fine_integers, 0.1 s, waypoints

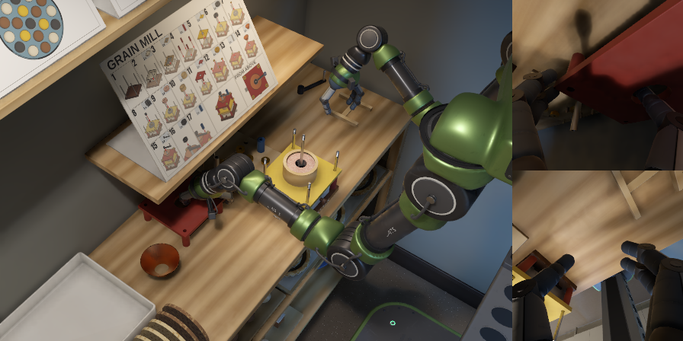R 535 -263 141, 0 0 -100, -50 -86 0, 58, tips 0 -38 145, 12 37 146, -12 36 146. L 670 193 62, 27 -29 -92, 72 70 -1, 97, tips 0 57 145, 12 -57 147, -12 -56 146. Base. Camera -57 991 1427, 38 -53 -76, -81 -59 1
53472,-26348,14120,-30324,8182,24,5787,0,-3830,14506,1152,3697,14636,-1151,3638,14645,67029,19299,6175,10754,25439,-2299,9670,0,5730,14517,1151,-5683,14656,-1152,-5618,14636,0,0,0

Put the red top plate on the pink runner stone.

53435,-26281,14087,-30325,8184,34,5825,0,-3858,14508,1152,3792,14662,-1151,3742,14664,67012,19309,6154,10754,25449,-2298,9492,0,5493,14515,1152,-5481,14659,-1152,-5385,14634,0,12,-1
